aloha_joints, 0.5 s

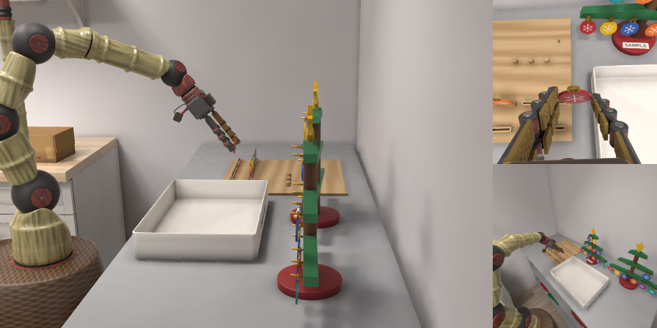R joints -23 -20 40 90 -33 43 58, 602 134 1017, 58 -16 -80, -27 -96 -1, 47. Torso joints 14. Base. Camera 351 -1554 1410, 17 95 -26, 98 -18 -3
[-0.407, -0.344, 0.705, 1.576, -0.578, 0.752, 1.021, 0.36, 0.014, 0.000, 0.000, 0.000]

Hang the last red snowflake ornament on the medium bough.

[-0.115, -0.411, 0.659, 1.689, -0.366, 0.659, 0.619, 0.33, 0.014, 0.000, 0.000, 0.000]
